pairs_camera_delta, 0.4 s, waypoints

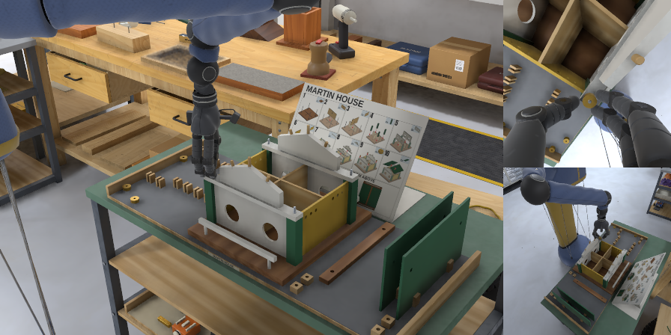R -108 -3 1604, 3 88 48, -21 47 -86, 23, tips 0 -25 177, 15 24 179, -15 18 179. Base. Camera 968, -3 -87 -49

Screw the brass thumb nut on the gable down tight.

position x=+0 y=+0 z=+0 rotation rx=+0.1 ry=+0.2 rz=+0.1 grip=-23 thumb thumb_x=+0 thumb_y=+33 thumb_z=-16 index index_x=+0 index_y=-27 index_z=-11 middle middle_x=+0 middle_y=-25 middle_z=-12 | base forward=+0 left=+0 turn_left=+0.0
